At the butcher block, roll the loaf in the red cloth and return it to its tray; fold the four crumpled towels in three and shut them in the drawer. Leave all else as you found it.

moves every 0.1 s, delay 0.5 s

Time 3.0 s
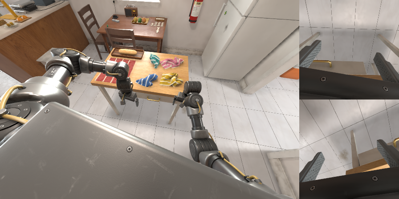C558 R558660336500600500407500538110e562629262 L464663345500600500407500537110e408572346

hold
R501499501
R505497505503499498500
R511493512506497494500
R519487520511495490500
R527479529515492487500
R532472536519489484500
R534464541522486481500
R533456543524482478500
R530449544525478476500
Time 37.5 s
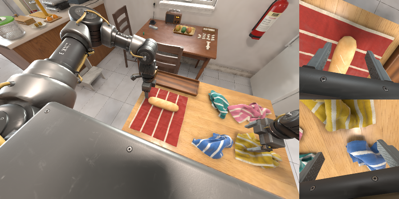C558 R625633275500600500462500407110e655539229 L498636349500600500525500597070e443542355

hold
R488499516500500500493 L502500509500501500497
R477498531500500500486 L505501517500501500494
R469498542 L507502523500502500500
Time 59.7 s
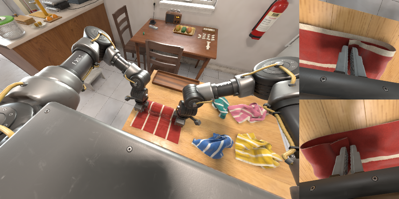C558 R546660307502600505463505407008e594554301 L488660330502600506537494593007e444557355

hold
R500499500 L500499500
R500496499 L499496499
R500493498500500500503 L499493499499500501503
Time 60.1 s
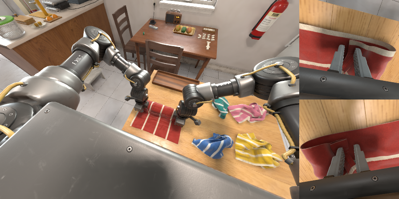C558 R546660307502600505463505407022e594554301 L488660330502600506537494593022e444557355

R499488497499500500500 L499488498499500501503
R498485496 L499484496499500500503
R498482496 L498482494
R498482494 L497482494
R498485494499500501500e499484500 L497485494e502485501
R497490493e499489500 L498490493499500501500
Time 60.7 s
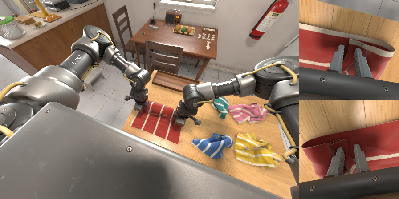C558 R546659307502600505463505407022e594553301 L488659330502600505537494593022e444556355

R497494492 L497495492
R496498489499500500500 L496498490499500501500
R495499487499500500500 L495499487499500500500
R493500484 L494500483
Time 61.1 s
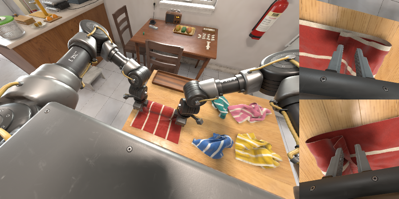C558 R545652305502600504463504407025e594547301 L487652328502600505537495593025e444550356

R492501481499500501500 L492501480499500500500
R491501477 L491501477499500501500
R490502475 L490502475
R489502473499500500500 L490502474499500501500
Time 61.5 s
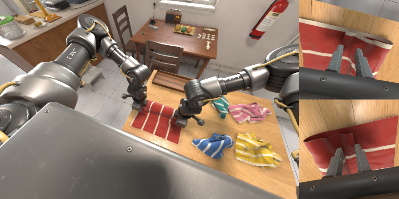C558 R544649301501600503463503407025e593545302 L486649325501600503537496593025e445548355

R489503472498500500500 L489503472498500500500
R489502472e481505505 L489503472
R493502481 L492502481
L497500491
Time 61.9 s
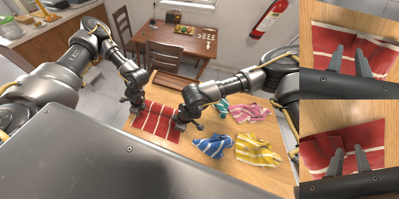C558 R541649295500600502463502407025e591547302 L483650318501600502537497593025e447550355

hold
R500500500
hold
hold
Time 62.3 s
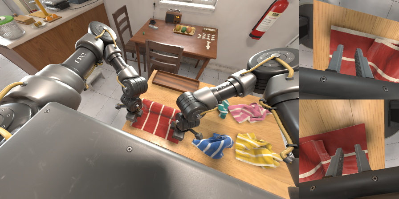C558 R537651285500600500463500407025e585550304 L479651308501600501537499593025e452554355

R499505497 L499506497
R499511495 L498512495
R498515493 L498515493500500501500
R498514494 L498514494
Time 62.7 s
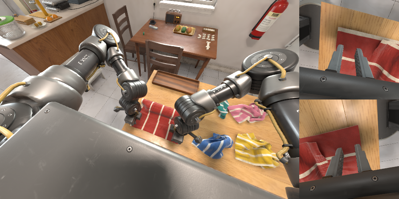C558 R536651282500600500463500407025e583550304 L478651306501600501537499593025e453555355

R498513495 L499513496
R499512497 L499512497
R500511498 L500510499e499508499
R500510500 L500510499e499507500
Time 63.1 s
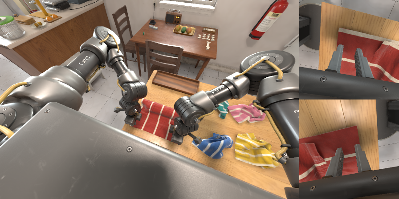C558 R536653282500600500463500407025e583552305 L478654305501600500537499593025e454558355

R500509500 L500509500
R500508500 L500509500
R500506500 L500506500
R500505500 L500505500
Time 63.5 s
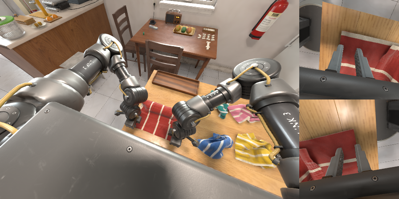C558 R535658280500600500463500407025e582558304 L477659303500600501537500593025e454564354

hold
hold
hold
R501502501500500500497 L500503501500500500497
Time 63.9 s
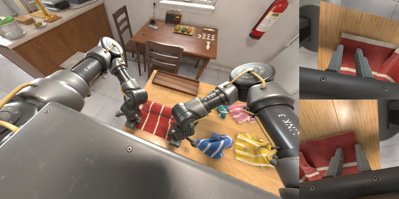C558 R535662280500600500463500407025e582561304 L477662303500600501537500593025e454566353

R501501501500500500493 L501503502500500500492
R502501502
R502502503500500500496 L501503503500500500496
R502501504 L502503504
R502501504500500500495 L502503505501500499495
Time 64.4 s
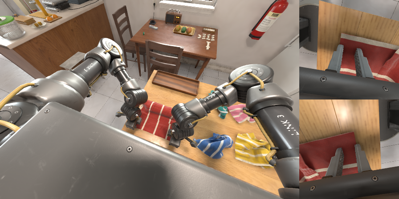C558 R535663280500600500463500407025e582562304 L477663303500600500537500593025e453567353

R502502504
R502502504500500500497 L501503504501500500497
R502501504 L501503504
R502501505500500500495 L502503505500500500495
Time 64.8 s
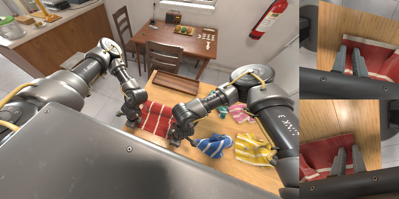C557 R536663280500600500463500407015e583562304 L478663304500600500537500593014e453567354

hold
L501503504
R500502502
hold
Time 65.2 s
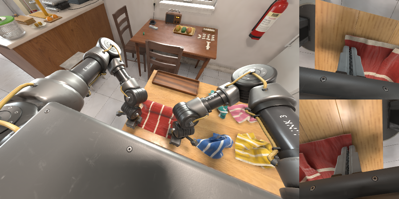C557 R536663281500600500463500407003e584562304 L478663305500600500538499593003e452567354

hold
hold
hold
hold
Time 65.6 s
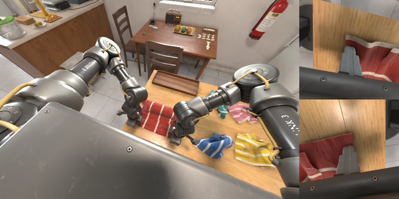C558 R536663282500600500463500407000e585562303 L478663305500600500538500593000e451566354

hold
hold
hold
hold
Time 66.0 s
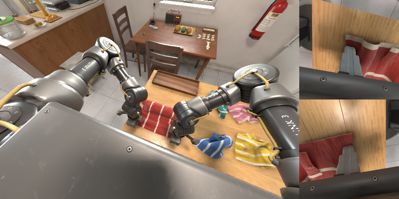C557 R536663283500600500463500407000e585562304 L479663306500600500538500593000e451566354

hold
hold
R500497501 L500498502
R501493502 L500494503
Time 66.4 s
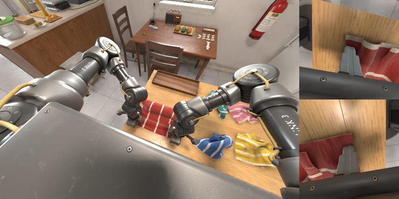C557 R536663283500600500463500407000e585562304 L479663306500600500538500593000e451566354

R501490502 L501491503
R501491502500500500514 L501491502500500500514
R501494502 L501494501
R501497503500500500528 L501497502500500500528
R502499504 L502499504
R502499505500500500516 L503499505500500500522
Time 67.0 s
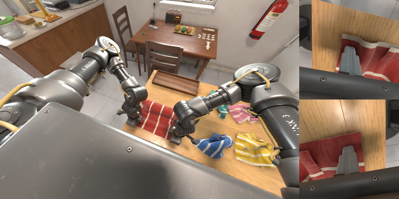C558 R537662282500600500463500407000e585560303 L478662306500600500538500593000e451565354

R502500506 L503499506
R502500506 L502499505
L501500504
hold
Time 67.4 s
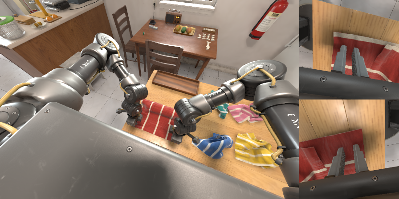C558 R537659284500600500463500407026e586558304 L479659307500600500538500593020e451563354

hold
hold
R499504496 L498504496
R497508492 L497508492
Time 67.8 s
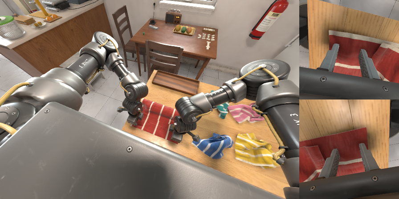C558 R538659285500600500463500407042e587557303 L480659309500600500538500593042e450561354

R496510491e491509501 L497510491
R497509492 L497509493
R498506495 L498507495
R499504496 L499504497
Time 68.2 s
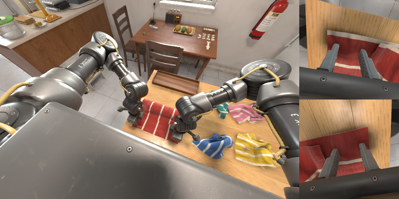C558 R538659286500600500463500407042e587558303 L480659309500600500538500593042e450562354

L500503498
hold
hold
R500501499500500500494 L500503499500499500494
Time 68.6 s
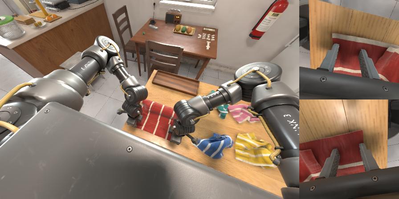C558 R537662282500600500463500407042e585561303 L479662306500600500538500593042e451566354

hold
hold
hold
hold
hold
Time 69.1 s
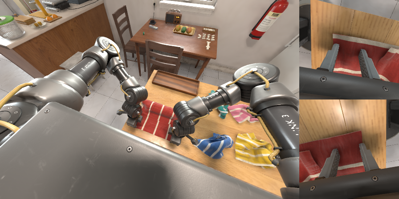C558 R536662282500600500463500407042e585561303 L479663306500600500538500593042e451566354

R500502501500500499495 L500503501501500500495
hold
hold
L500503501
R500501501500500500495 L500503501500500500494
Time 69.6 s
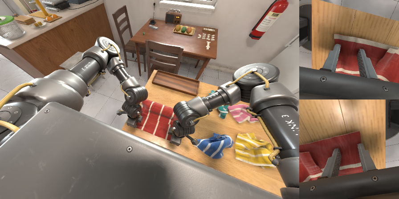C558 R536662282499600500463500407036e585561303 L478663306500600500537500593036e451566354

hold
hold
hold
R500502500500500500494 L500503501501500499495
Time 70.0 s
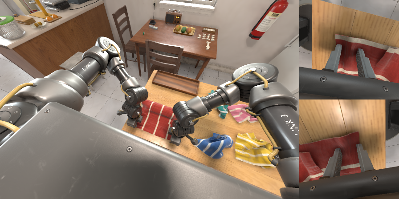C557 R536662282500600500463500407032e584561304 L478663306500600500537500593032e451566354

hold
hold
hold
R500502500500500500495 L500503501500500500494
hold
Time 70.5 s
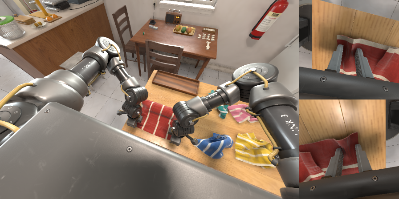C558 R536662282500600500463500407027e584561304 L478663306500600500537500593026e451566354

hold
hold
R501502500500500500494 L500503502501500500495
hold
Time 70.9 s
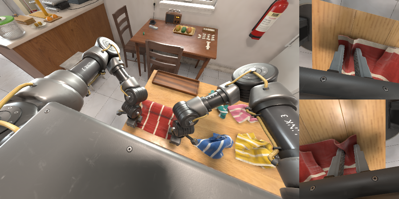C558 R536662282500600500463500407021e584561304 L478663306500600500537499593021e451566354

hold
hold
R500502500499501500497 L500503501500500500497
hold
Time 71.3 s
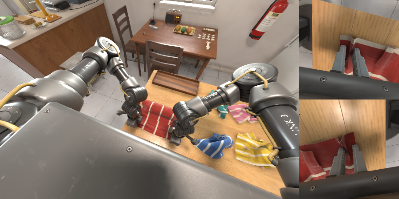C558 R536662282500600500463500407011e584561304 L478663306500600500538500593011e451566354

R500502500
R500502500500500500500
R500502500500500500495
hold
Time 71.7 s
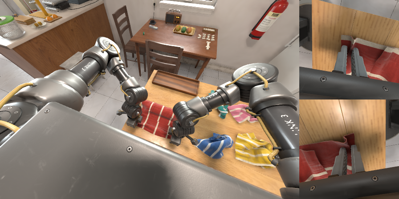C558 R536662282500600501463501407006e584561304 L478663306500600501538499593007e451566354

hold
hold
hold
hold
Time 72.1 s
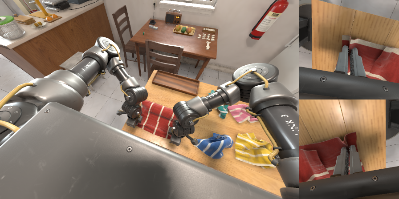C558 R536662282500600500463500407002e584561304 L478663306500600500538500593007e451566354

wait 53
R500499500 L500499501
R501495500 L500496501
R501491501 L501492501500499500495
R501488501 L501489500
R500487501 L501487500
R501486501 L500486501
R501484503499500500500 L500483503
R502481504498500501500 L501481503498500501500
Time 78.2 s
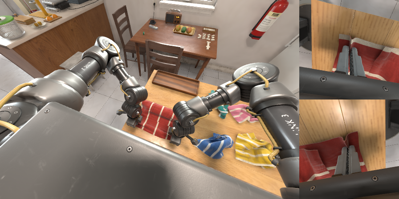C558 R536661282500600500463500407002e584559303 L478662306500600500538500593005e451565354

R502479505497500501500 L502479505e498474502
R503477507497500501500 L503478506497500501500
R503476509 L504476508497501501500
R504476510497500501500 L504476510497500501500
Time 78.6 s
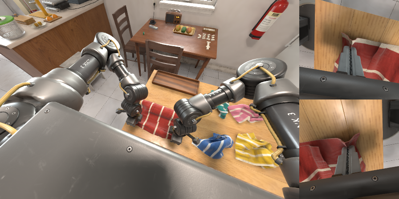C558 R537657283500600500463500407002e584556304 L479657306500600500537499593002e452561354

R505476514496500501500 L505475514497500502500
R507476518495500502500e517474492 L507476518496500502500
R509478523495500502500 L510477523495500502500
R511480526495500502500 L511480527495500502500
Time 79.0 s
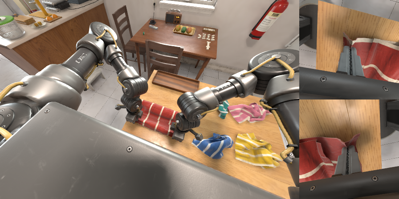C558 R538648285499600497463496407002e589547303 L479649308499600498537502593002e450550355

R512485529495500502500 L512485529495500502500
R513488532496500502500 L512489532495500502500
R514492534496500502500 L513492534495500502500e497490499
R514496535496500502500 L514495535495500502500e504493499
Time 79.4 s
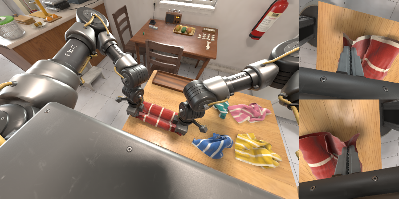C558 R539640290497600493463492408002e593540301 L481640313497600494537507593002e446542355

R514502534495500502500 L514501534496500502500e509498500
R513507533495500502500 L513507533496500502500e512505501
R512513530495500502500 L512513530496500502500e516510501
R511516527496500501500 L510516527495500502500e517512501
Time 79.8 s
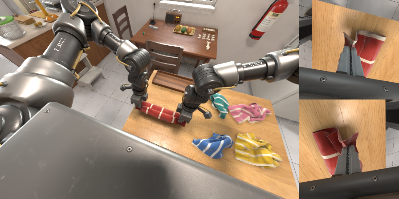C558 R544634301494599486463485408002e599534298 L486634324495599487537514592002e441535355

R509518522497500501500 L509518522496500501500
R507517518497500501500 L507517518497500501500
R505517514 L506517514498500501500
R505517512498500501500 L505517513498500501500
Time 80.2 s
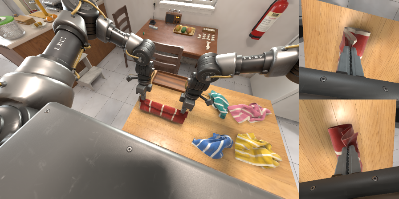C558 R550634315491597479464477410002e599535299 L492634339492598480536522591002e445535355

R504518510498500501500 L504518511498500501500
R504517509498500501500 L503517509
R503517508 L503517507499500501500
R503516507 L503516507
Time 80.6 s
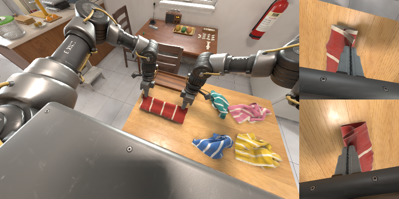C558 R553640323490596475464473411002e595540300 L495640346490596475536527589002e450539355

R502517506 L503517506
R502517505 L502517505
R501517504 L502516504
R501515503 L501515503
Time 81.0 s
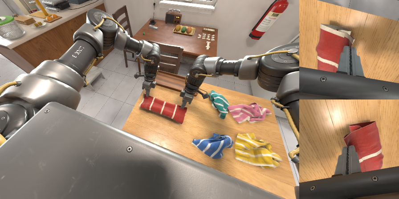C558 R554647327488595472465470411002e591546302 L496647350489595472536530588002e455545354

R501510502 L501510502
hold
hold
hold
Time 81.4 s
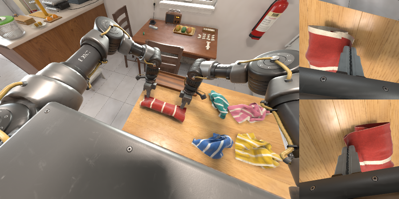C558 R555653330488595472465469412002e588551303 L497653353488595472536530588002e459550354

hold
R500499500499500500500
hold
R500500500
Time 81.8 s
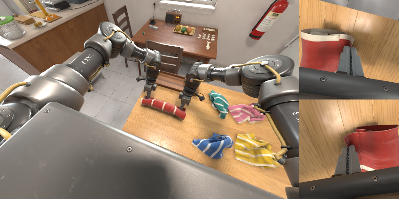C558 R556658330488595472465469411002e587554303 L498658354488595472536530588002e460553353

R500503500 L500503500
R500506500500500500510 L500505501500500500510
R500506500500500500507 L500506501500500500507
R500503501500500500513 L500503501500500500513
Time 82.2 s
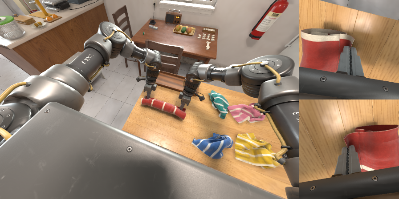C558 R556657330488595472465469412002e587554303 L498657354488595472536530588002e460553354

R500501501 L500502501
hold
hold
R500500500500500500507 L501500500500500500507
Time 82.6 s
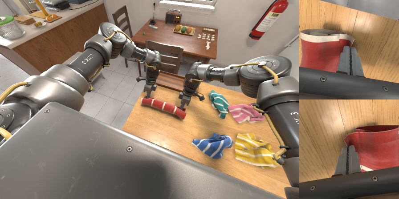C558 R556659331488595471465469412009e586556304 L498659354488595472536530588006e461554354

hold
R501501501
L500500500
R501500501501500500504 L500499501500500500504
